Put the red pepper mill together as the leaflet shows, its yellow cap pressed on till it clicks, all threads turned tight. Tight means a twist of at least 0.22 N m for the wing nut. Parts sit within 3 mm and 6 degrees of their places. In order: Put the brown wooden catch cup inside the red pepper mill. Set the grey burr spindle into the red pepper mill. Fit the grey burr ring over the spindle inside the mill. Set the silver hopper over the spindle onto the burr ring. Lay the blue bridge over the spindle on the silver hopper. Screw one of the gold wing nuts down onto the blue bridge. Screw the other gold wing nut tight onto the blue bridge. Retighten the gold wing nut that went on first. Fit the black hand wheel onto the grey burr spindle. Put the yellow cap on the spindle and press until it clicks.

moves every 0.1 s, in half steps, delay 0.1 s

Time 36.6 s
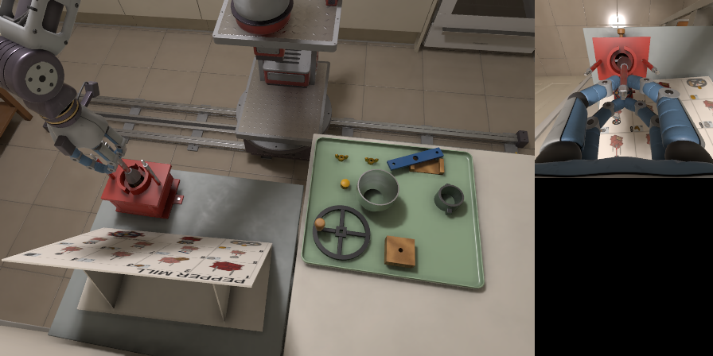C562 R406655342501600501599499484006t519489646i518511647m482506645r482495645e447548415

hold
hold
R502498499
hold
hold
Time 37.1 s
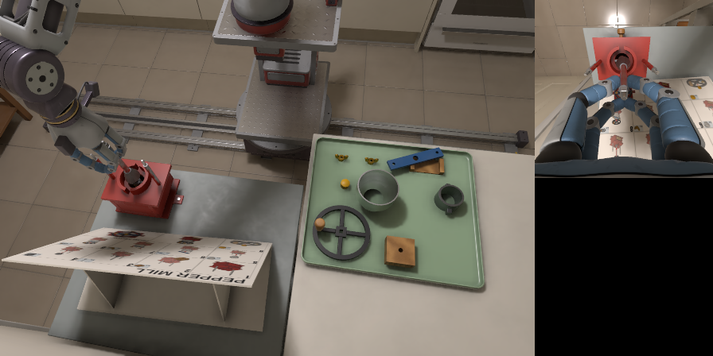C562 R406655342501600501599499484006t519489646i518511647m482506645r482495645e447548415

hold
hold
hold
hold
R498504504
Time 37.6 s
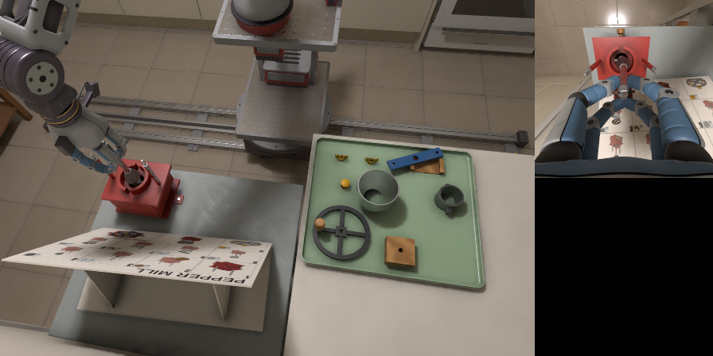C562 R406655342501600501599499484006t519489646i518511647m482506645r482495645e447548415

R495510506
R495512506
R497510502
R500510500
R500510500
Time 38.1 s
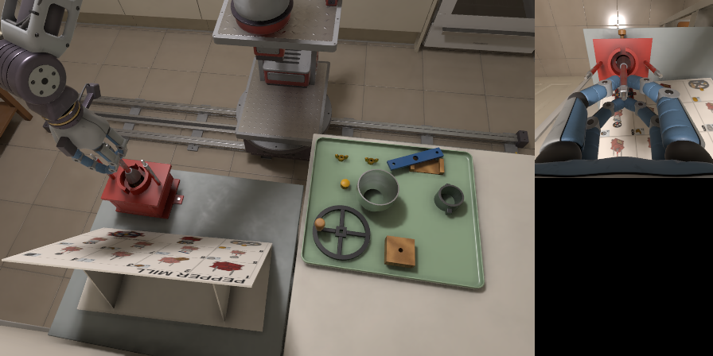C562 R405657343501600501599499484006t519489646i518511647m482506645r482495645e446549415

R500506500
hold
hold
hold
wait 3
R500508500
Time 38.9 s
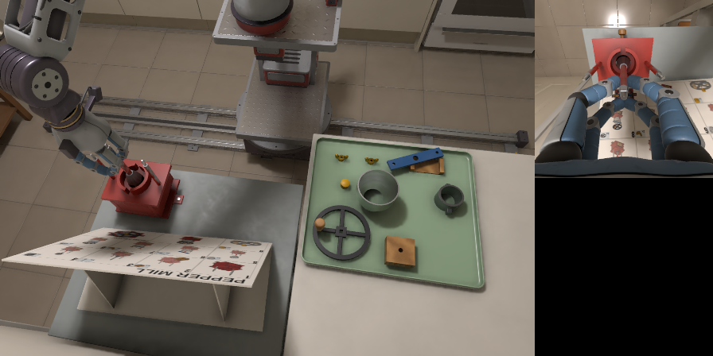C562 R405659343501600501599499484006t519489646i518511647m482506645r482495645e446549414

R500518500501500502500
R500518500
R500510500
hold
hold
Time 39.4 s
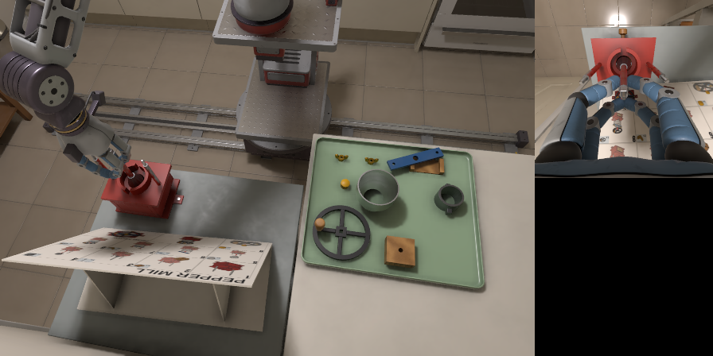C562 R405662343500600501599500484006t519489646i518511647m482506645r482495645e446550413

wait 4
Rt500514493i500477488
hold
hold
R500502500t500507497i500488495m500491496r500510496
Rt500501500i500500501m500499500r500501500
Rt500499500i500501500m500501500r500499500
hold
Rt500499499i500500499m500500499r500499499
Rt500499500i500501500m500501500
Rt500495500i500505500m500505500r500495500
R500500500498500501500t500492500i500509500m500511501r500489501
Ri500507500r500489501
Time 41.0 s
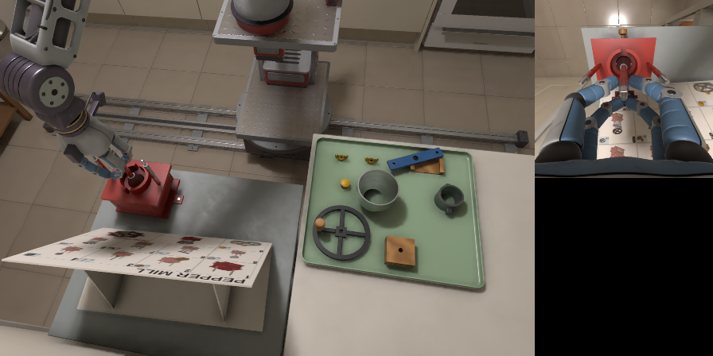C562 R405663343500600501599500484018t519483647i518517647m482512646r482489646e446550413

Rt500497500i500503500m500508501r500491501
hold
hold
hold
hold
R503480501
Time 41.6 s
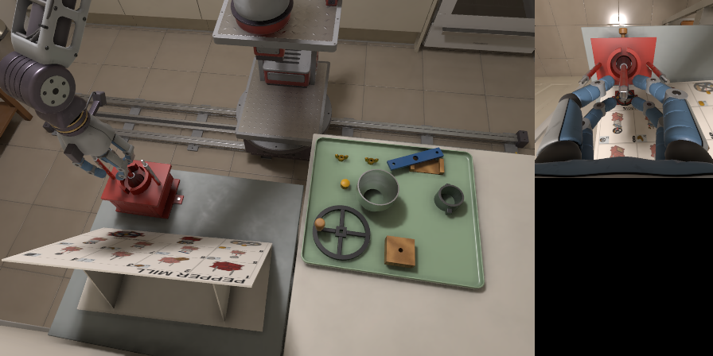C562 R405663343500600501599500484025t519480647i518520647m482519647r482480647e446550413

R503456501
R513428501500504500500
R528418498502508499500t500499500i500501500m500502500r500498500
R562440499502516499500t500495500i500505500m500506500r500495500
R593480497503524498500t500492500i500508500m500509500r500491500
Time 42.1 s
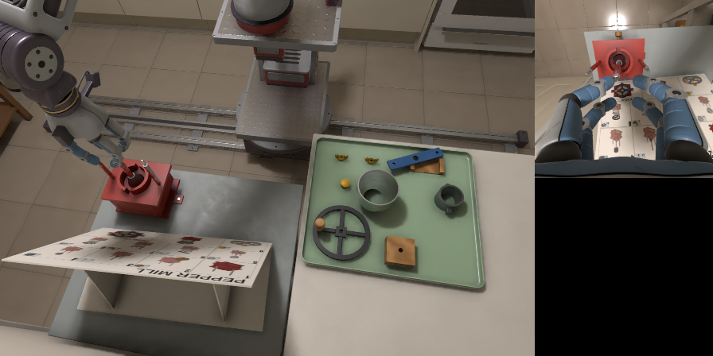C562 R412647343500600501598500478027t519478647i518521647m482521647r482479647e452544418

R610512498505526497500t500490500i500511500m500511500r500489500
R610524495506528498500t500489500i500512500m500512500r500488500
R610530498504528499500t500489500i500512500m500512500r500488500
R610530498503528498500t500488500i500512500m500512500r500488500
R610530498502528496500
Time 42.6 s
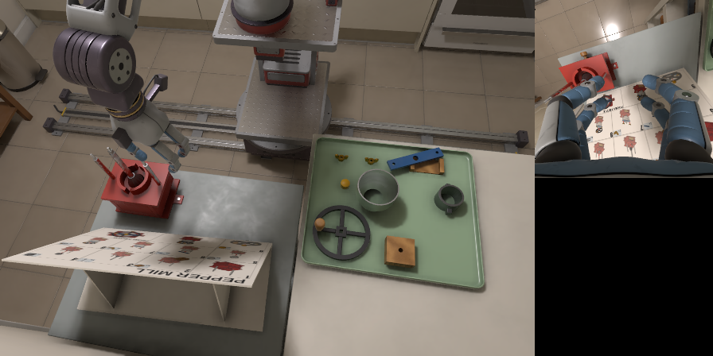C562 R438652342501600504590501457056t519464647i518536647m482536647r482464647e461541418

R609530496502528496500
R610528498503528498500
R609528496505528497500
R609530496504528495500
R607530497502528496500
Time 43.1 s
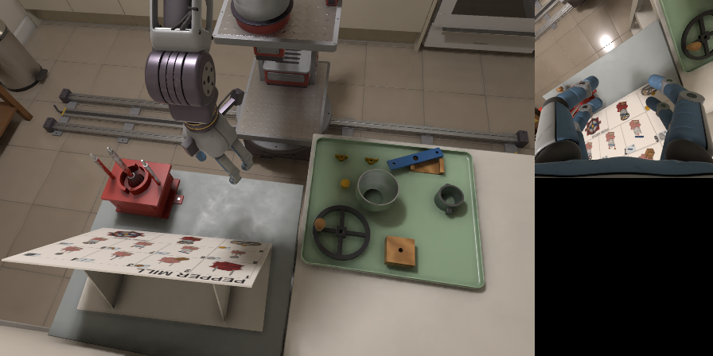C562 R469660342505600507575501434069t519457647i518542647m482542647r482458647e475542414

R610530498502528496500
R610530498502528496500
R608530499502528496500
R608528499502528496500
R609528496501528494500
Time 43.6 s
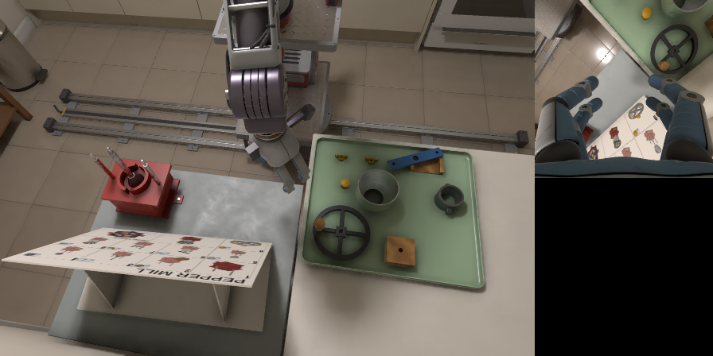C562 R495667341508599507557501418069t519457647i518542647m482542647r482458647e484544411

R609528496501528494500
R610528498501528494500
R610530498502528496500
R610528498501528494500
R607530497501528494500
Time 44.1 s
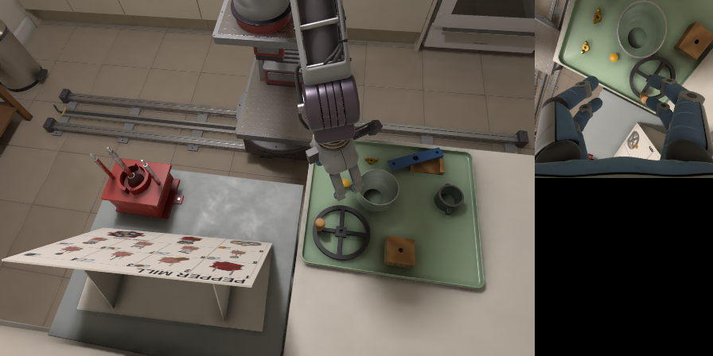C562 R527676340514599505532500405069t519457647i518542647m482542647r482458647e500550406

R607528497501528494500
R610530498501526494500
R610530498501526494500
R608530499499528496500
R608532499499528496500
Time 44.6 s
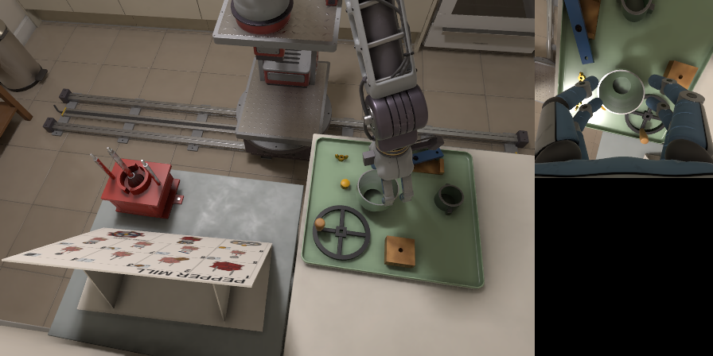C562 R556683340518598502508500400069t519457647i518542647m482542647r482458647e515558403

R607536500499528496500
R603540498499526496500
R598538498499524496500
R578530498499520496500
R555520499499514496500
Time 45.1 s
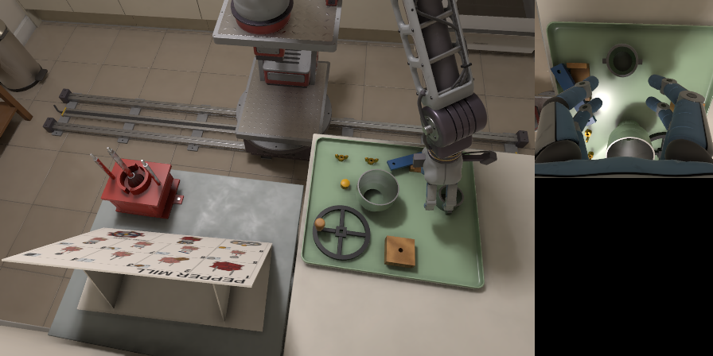C562 R581693339521598497485500401069t519457647i518542647m482542647r482458647e529569401

R526510499
R510502500499502498500
hold
R498500501
hold
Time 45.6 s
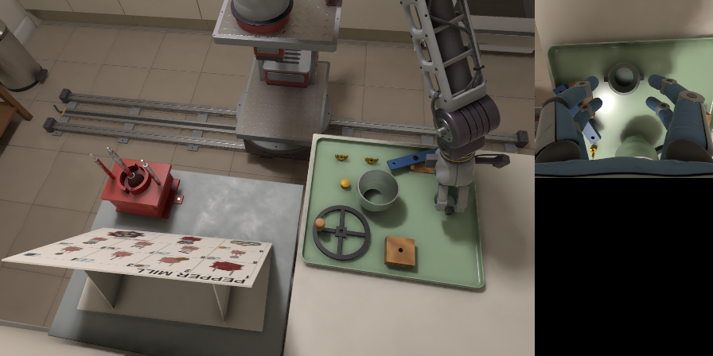C562 R585694339522597496482500402069t519457647i518542647m482542647r482458647e531570401

hold
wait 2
R497514499
R496528498
R496536498
R499532498
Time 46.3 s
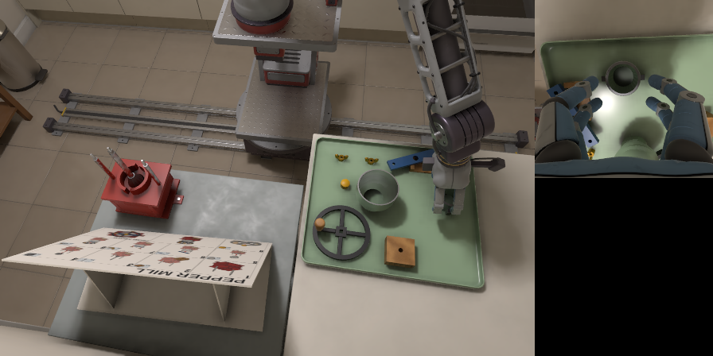C562 R584699339522597496482500402069t519457647i518542647m482542647r482458647e531573400

R500526500
R500520500
hold
hold
R500500500t500502500i500498500m500498500r500501500
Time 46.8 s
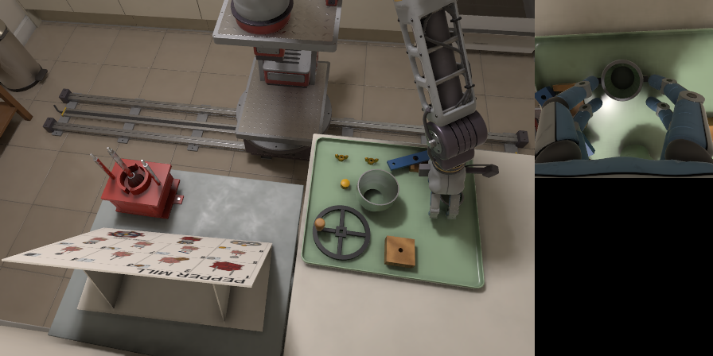C562 R584703339522597496482500402069t519457647i518542647m482542647r482458647e532575398

Rt500505500i500495500m500495500r500505500
Rt500509500i500492500m500492500r500508500
Rt500511500i500489500m500489500r500511500
Rt500512500i500488500m500489500r500512500
Rt500511498i500483497m500484497r500516497
Rt500524493i500466489m500470489r500530489
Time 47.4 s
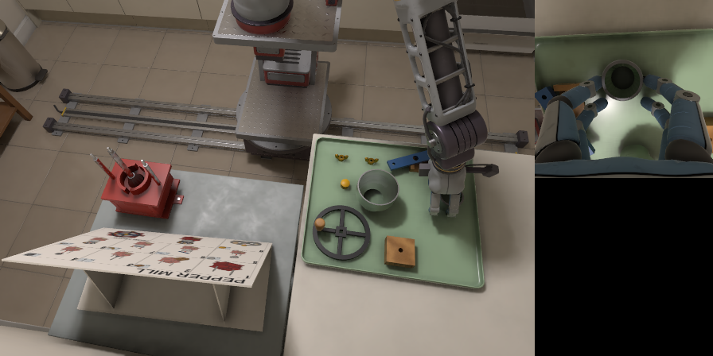C562 R584703339522597496482500402056t519464647i518536647m482530647r482470647e532575398

Rt500534486i500452478m500461480r500539480
Rt500534487m500471485r500529485
Ri500453480m500488495r500512495
Rt500532489i500455481m500492498r500508498
Rt500531490i500456482m500493498r500507498
Rt500529490i500458483m500493497r500506497
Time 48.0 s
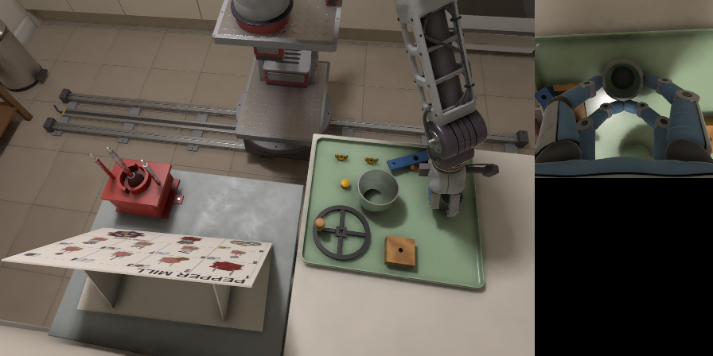C562 R584703339522597495482499402056t519464647i518536647m482506639r482494639e532575398

R500500500t499528492i500460485m500495498r500505498
R500494500t499527492i500461486m500496498r500504498
R498486501i500462486m500497498r500503498
R491464501t500526492
R477446501i500463487m500497499r500503499
R450434501
